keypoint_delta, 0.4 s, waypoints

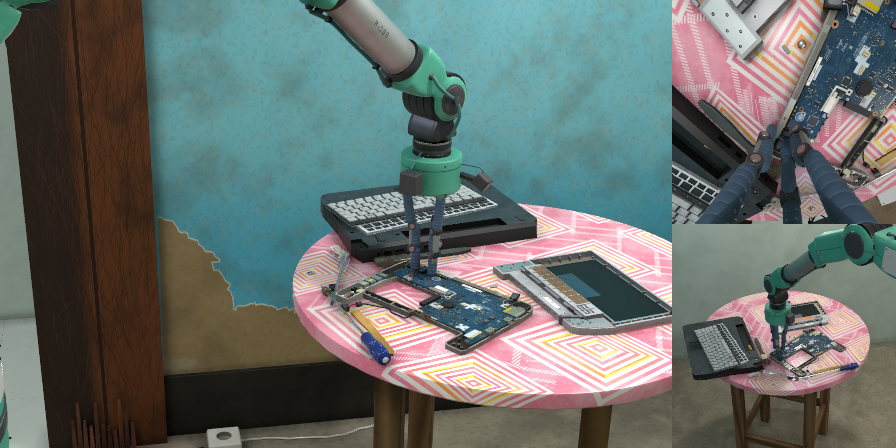R 162 795 1735, 0 100 0, 39 0 -92, 23. Camera 821, 0 39 92, 100 -1 0

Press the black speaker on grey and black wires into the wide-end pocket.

R500497500
